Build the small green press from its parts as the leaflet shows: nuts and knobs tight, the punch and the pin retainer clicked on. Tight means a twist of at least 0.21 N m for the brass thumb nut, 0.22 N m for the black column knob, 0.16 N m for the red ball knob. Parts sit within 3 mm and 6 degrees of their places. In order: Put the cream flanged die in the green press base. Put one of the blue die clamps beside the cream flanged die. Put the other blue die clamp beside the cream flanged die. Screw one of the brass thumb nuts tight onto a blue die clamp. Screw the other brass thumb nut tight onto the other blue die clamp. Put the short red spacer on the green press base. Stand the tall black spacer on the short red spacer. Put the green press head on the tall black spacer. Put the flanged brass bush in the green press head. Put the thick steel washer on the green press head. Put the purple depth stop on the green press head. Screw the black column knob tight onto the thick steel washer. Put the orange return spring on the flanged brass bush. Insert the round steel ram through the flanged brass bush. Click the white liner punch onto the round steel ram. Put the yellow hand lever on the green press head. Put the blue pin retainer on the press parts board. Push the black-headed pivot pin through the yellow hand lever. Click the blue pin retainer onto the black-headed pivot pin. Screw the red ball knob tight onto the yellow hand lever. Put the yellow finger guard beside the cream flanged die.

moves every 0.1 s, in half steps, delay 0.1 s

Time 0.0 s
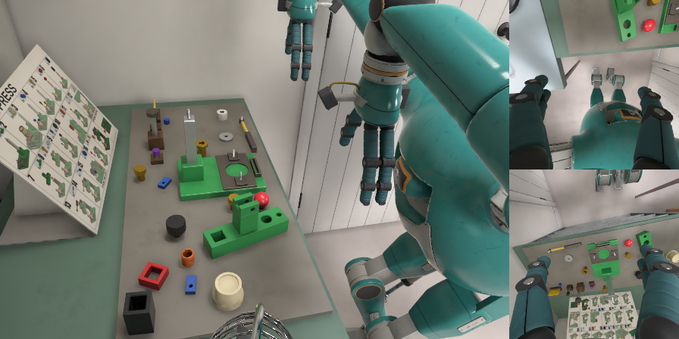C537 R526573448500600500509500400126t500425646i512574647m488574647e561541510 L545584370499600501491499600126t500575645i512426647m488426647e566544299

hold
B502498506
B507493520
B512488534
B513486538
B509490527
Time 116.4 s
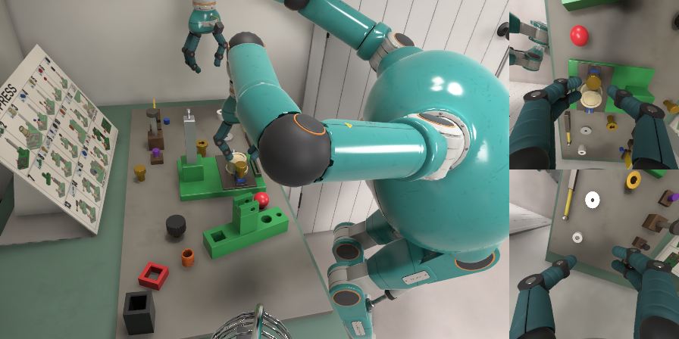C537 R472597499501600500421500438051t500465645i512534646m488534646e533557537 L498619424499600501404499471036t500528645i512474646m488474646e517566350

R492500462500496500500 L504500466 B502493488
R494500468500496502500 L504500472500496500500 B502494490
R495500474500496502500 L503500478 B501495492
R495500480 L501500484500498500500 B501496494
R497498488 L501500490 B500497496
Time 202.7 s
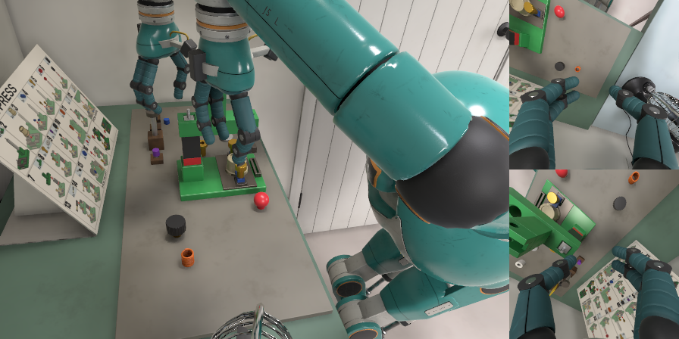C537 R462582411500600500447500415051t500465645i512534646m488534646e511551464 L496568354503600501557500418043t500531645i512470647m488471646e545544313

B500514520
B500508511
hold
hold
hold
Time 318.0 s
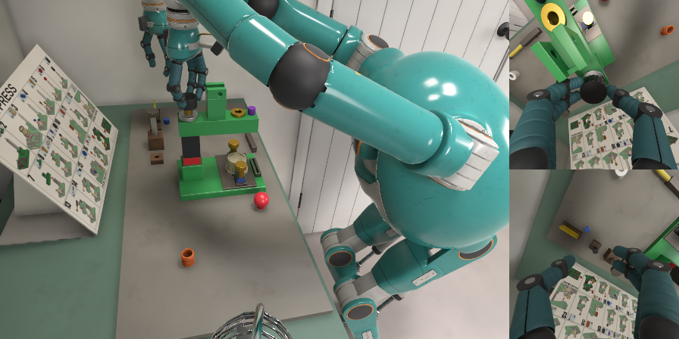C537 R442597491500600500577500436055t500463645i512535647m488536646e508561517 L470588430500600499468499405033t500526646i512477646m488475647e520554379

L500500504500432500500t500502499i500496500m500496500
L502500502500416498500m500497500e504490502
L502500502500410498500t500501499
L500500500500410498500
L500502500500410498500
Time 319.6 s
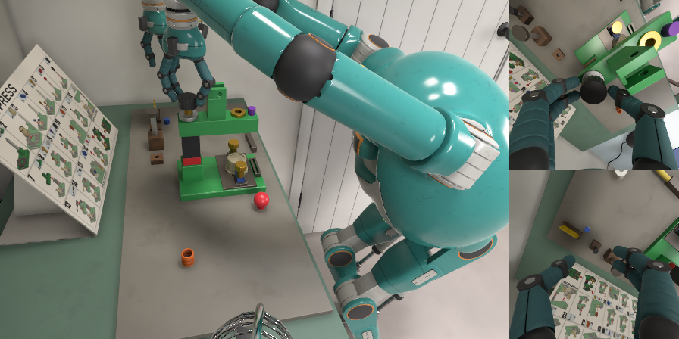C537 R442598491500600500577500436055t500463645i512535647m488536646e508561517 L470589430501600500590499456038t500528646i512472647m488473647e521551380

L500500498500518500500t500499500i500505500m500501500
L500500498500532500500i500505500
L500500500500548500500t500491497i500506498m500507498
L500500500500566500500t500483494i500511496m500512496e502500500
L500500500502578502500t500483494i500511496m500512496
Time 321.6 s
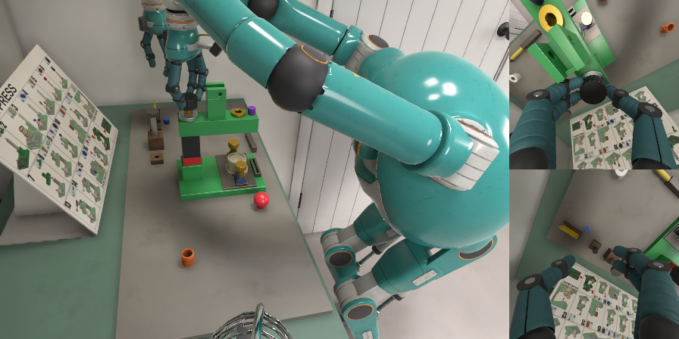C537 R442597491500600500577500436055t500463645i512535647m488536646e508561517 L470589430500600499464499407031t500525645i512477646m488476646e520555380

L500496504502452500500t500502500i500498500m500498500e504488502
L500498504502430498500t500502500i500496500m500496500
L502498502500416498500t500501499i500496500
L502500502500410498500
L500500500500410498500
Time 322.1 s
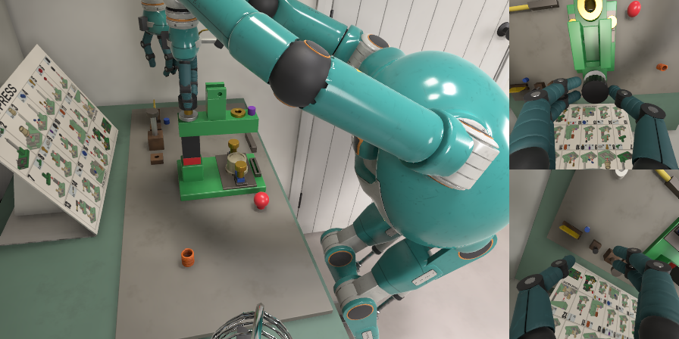C537 R442598491500600500577500436055t500463645i512535647m488536646e508561517 L470588430500600499520499402039t500530645i512473646m488472646e520553380

L500500500500410498500e506490500
L500500500500410498500
L500500500500416500500
L500500500500426500500i500499500
L500500500500454500500t500501500
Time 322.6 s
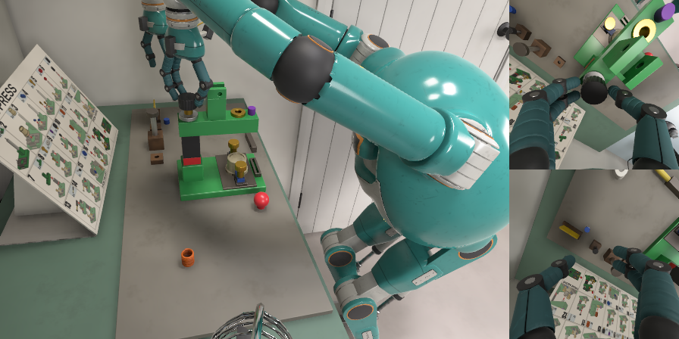C537 R442598491500600500577500436055t500463645i512535647m488536646e508561517 L470588431500600500584500446040t500529645i512472646m488472646e521551380

Lt500501501m500499500
hold
hold
hold
L502502498500504498500t500495500i500505500m500505500
L502502498498510498500
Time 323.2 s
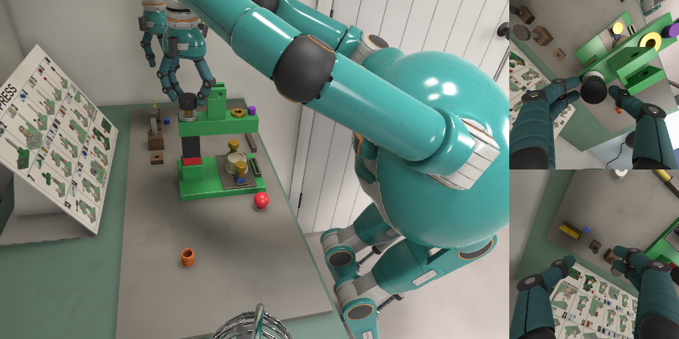C537 R442598491500600500577500436055t500463645i512535647m488536646e508561517 L470588430501600500591500457041t500530646i512471646m488471646e521551380

L500502498498514500500t500495500
L500500498500518500500t500495500i500505500m500499500e502494500
L500500498500530500500t500499500i500501500
L500500500500546500500t500492497i500506498m500507498
L500502500500566500500t500484494i500512496m500513497
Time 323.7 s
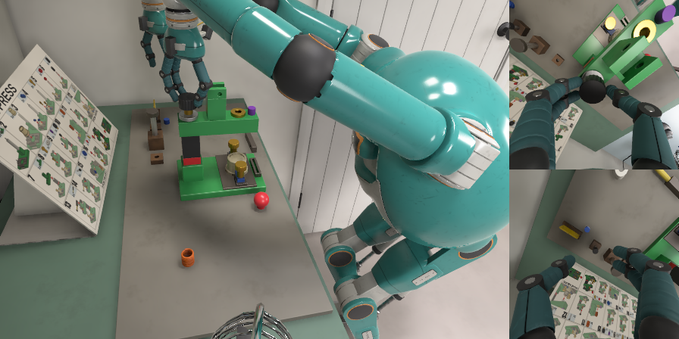C537 R442597491500600500577500436055t500463645i512535647m488536646e508560517 L470588430501600499580499440035t500526646i512475647m488473647e521551380

L498500500500580502500t500484494i500513496m500513497
L498500500502584502500e498504498
L498500500502584500500t500483494i500512496m500512497
L498498500500586500500t500481493i500514496m500514496
L498498502500586502500t500479492i500516495m500515496
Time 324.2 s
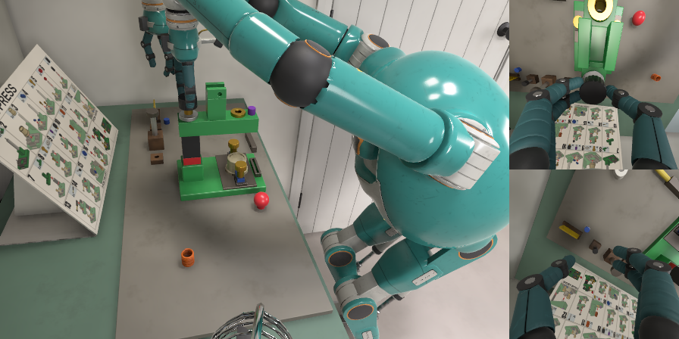C537 R442597491500600500577500436055t500463645i512535647m488536646e508561517 L470589430501600499519499402031t500524645i512477646m488475646e520553380

L498500502502582502500m500516496e500502498
L498500502502572502500
L498498502500544500500
L500498502500516500500
hold
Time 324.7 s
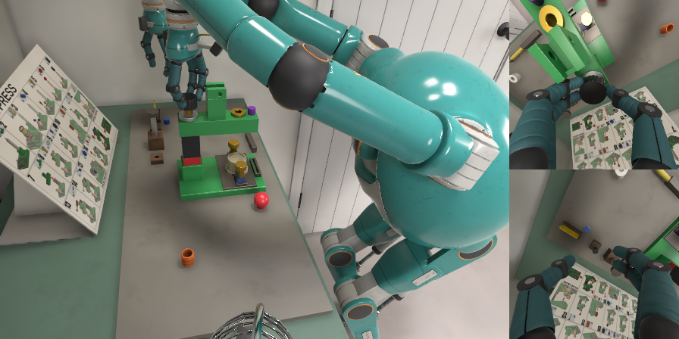C537 R442597491500600500577500436055t500463645i512535647m488536646e508561517 L470589430501600499462499407031t500524645i512477646m488476646e520554380

hold
hold
L498498504500496500500t500483494i500513496m500512496
L498498504500488502500t500493498i500505499m500505499
L498498504502470502500t500501500i500499500m500499500
L498498504502452500500t500502500i500498500m500498500
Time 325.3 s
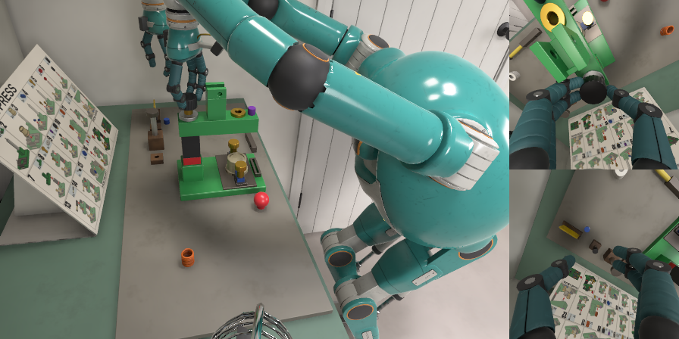C537 R442597491500600500577500436055t500463645i512535647m488536646e508561517 L470589430500600499468499405032t500525645i512477646m488475647e520554380

L498500504500432498500t500502500i500496500m500496500
L502500502500416498500t500502500i500496500m500496500e502490504
L502500500500410498500
L502498500500410500500t500501499
L500502500500410498500
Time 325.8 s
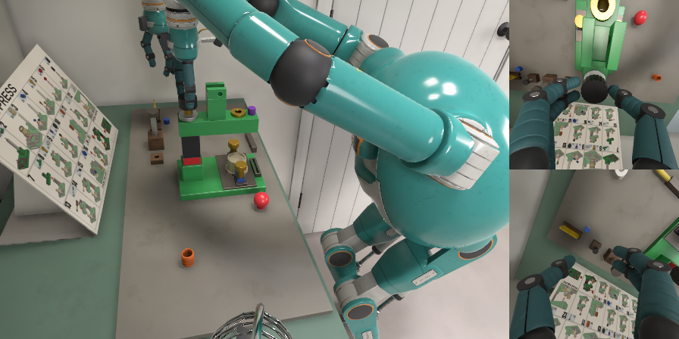C537 R442597491500600500577500436055t500463645i512535647m488536646e508561517 L470589430501600499536499407040t500529646i512472646m488471647e520553380

L500500500500410498500e506490500
L500500500500416498500i500499500
L500498500500426500500t500500501
L500500500500456500500
L500500500500484500500
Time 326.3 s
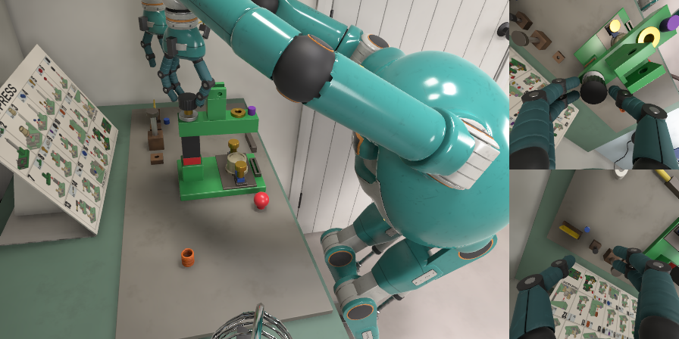C537 R442597491500600500577500436055t500463645i512535647m488536646e508561517 L470588430501600500589499455041t500530645i512471646m488471647e521551380

hold
hold
hold
L502502498500504500500t500495500i500504500m500504500
L502502498500508500500t500494500m500505500
L500500498500512500500t500494500i500505500m500505500
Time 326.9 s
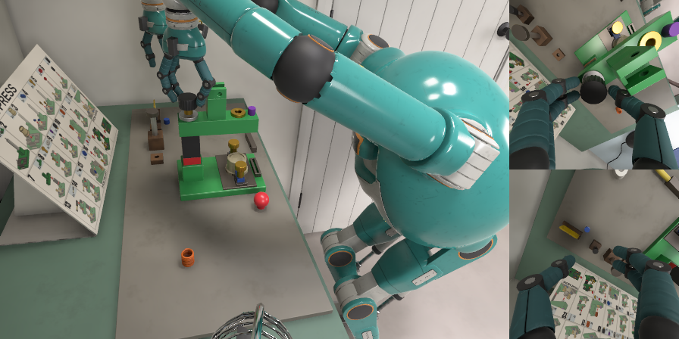C537 R442598491500600500577500436055t500463645i512535647m488536646e508561517 L470589430501600500590499457040t500529646i512472646m488471647e521551380

L500500500500518500500t500497500i500504500m500501500
L500500500500532500500t500498499i500500501
L500500500500548500500t500490497i500505499m500507498e500498502
L500500500500566502500t500482493i500512496m500514496
L500500500500578502500t500477491i500517494m500518494
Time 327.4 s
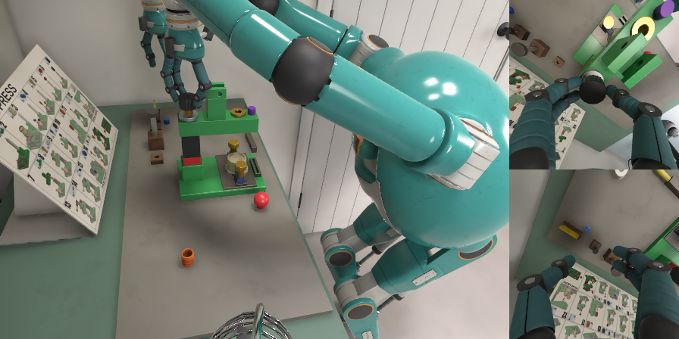C537 R442597491500600500577500436055t500463645i512535647m488536646e508560517 L470589430501600500577499436034t500525646i512475647m488474647e521552380

L498500500500584500500m500517495
L498498502500586500500
L498498502500586502500m500517495e500504500
L500498502500584502500
L500498502500580502500
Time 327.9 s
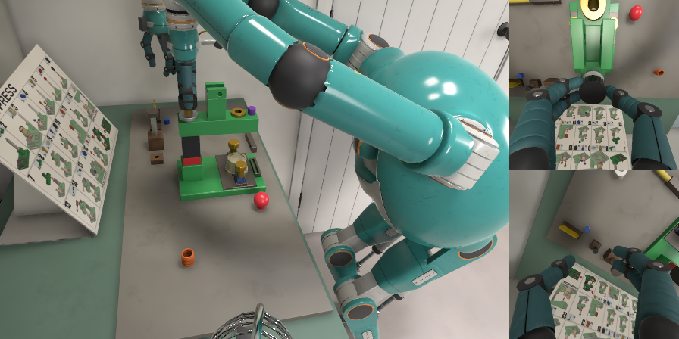C537 R442598491500600500577500436055t500463645i512535647m488536646e508560517 L470589430501600499511499401031t500524645i512476646m488475646e520554379

L500498502500574500500
L500498502500546500500e502500500
hold
hold
hold
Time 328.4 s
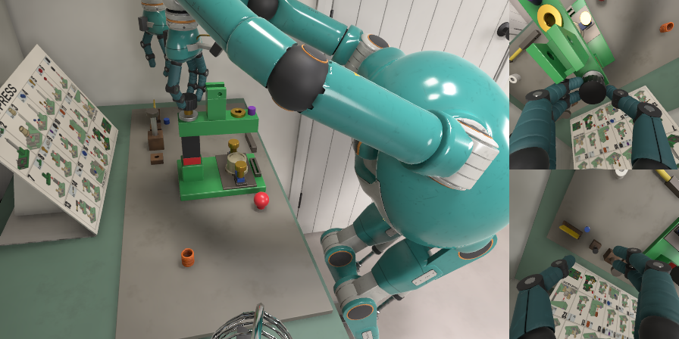C537 R442598491500600500577500436055t500463645i512535647m488536646e508561517 L470589430500600498462499408031t500524645i512476646m488475646e520554379

L500498504502496500500t500483495i500511497m500513497
L500496506502488500500t500494498i500504499m500504499
L500496506502470500500t500501500i500499500m500499500
L500498506500452500500t500502500i500498500m500498500
L502498504500432500500t500502500i500496500m500496500
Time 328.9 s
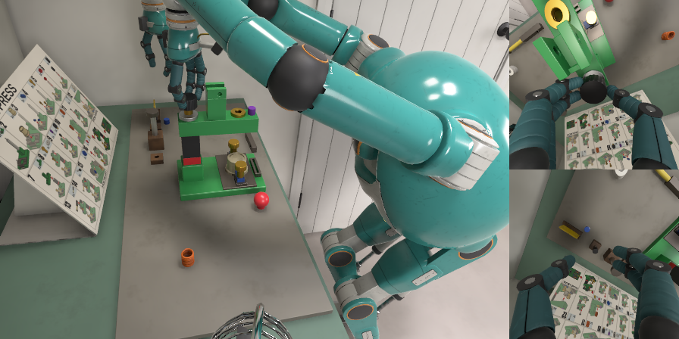C537 R442597491500600500577500436055t500463645i512535647m488536646e508561517 L470589430500600499476499403034t500527646i512476646m488475647e520554379

L502500502500416498500t500501499i500496500e506490500
L502500500502410498500m500498500
L500498500500410498500t500500499i500499500
L500500500500410498500
L500500500500410498500e506490500
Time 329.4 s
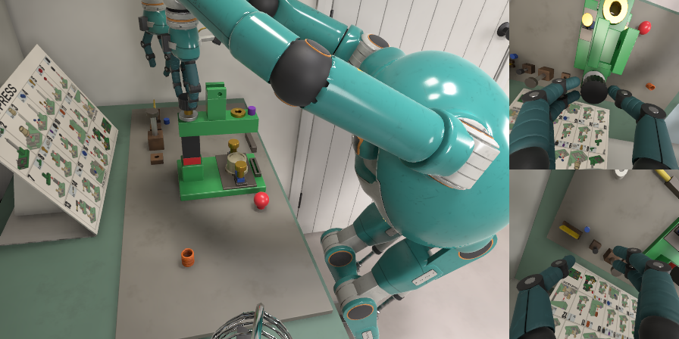C537 R442597491500600500577500436055t500463645i512535647m488536646e508560517 L470588430501600499550499414040t500529645i512472646m488471647e520553380

L502500500500416498500
L500500500500426500500t500501501
L500500500500454500500i500499500
hold
hold
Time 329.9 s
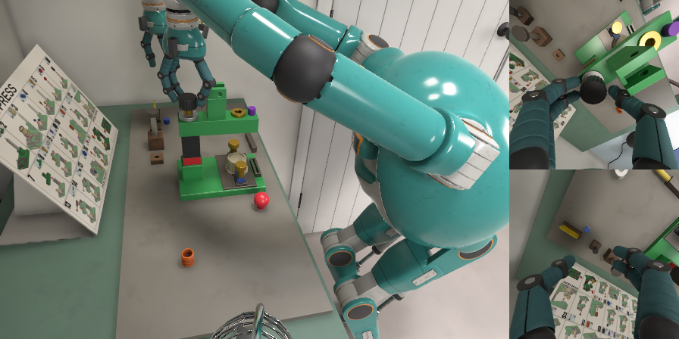C537 R442598491500600500577500436055t500463645i512535647m488536646e508561517 L470589430501600500591499457041t500530646i512472646m488471647e521551380

hold
hold
L500502500500504500500t500494500i500504500m500505500
L500502498498508500500
L500502498498512500500t500494500i500504500m500505500
L500500500500516500500t500499500i500504501m500499500
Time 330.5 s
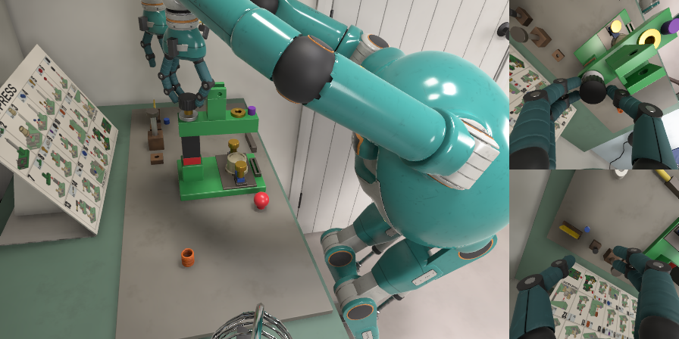C537 R442598491500600500577500436055t500463645i512535647m488536646e508561517 L470589430501600500589499454035t500526646i512474646m488474647e521551380

L500500500500530500500i500504500
L500500498500548500500t500495498i500502499m500504499e500500500
L500500500500566500500t500487496i500507498m500511498
L498500500500578502500t500485495i500508497m500511497
L498500500500584502500t500484495i500511497m500511497
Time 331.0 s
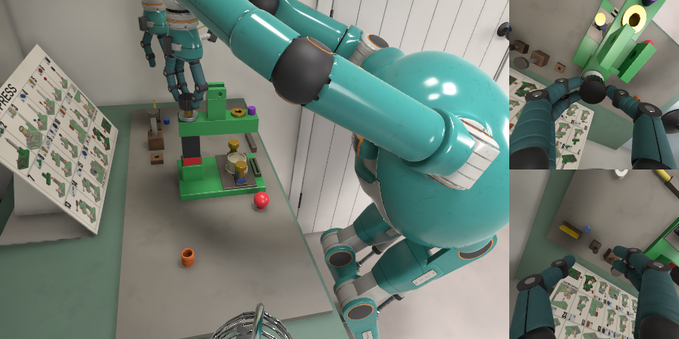C537 R442597491500600500577500436055t500463645i512535647m488536646e508561517 L470589430501600499562499422032t500525645i512476646m488475647e521552380

L500500500500586502500t500482494i500511497m500512497e498504498
L498500500500586500500t500480493i500513496m500514496
L498500502500586500500t500479492i500515495m500515495
L498500502500582502500t500478491m500516495e498502500
L500500502502572502500
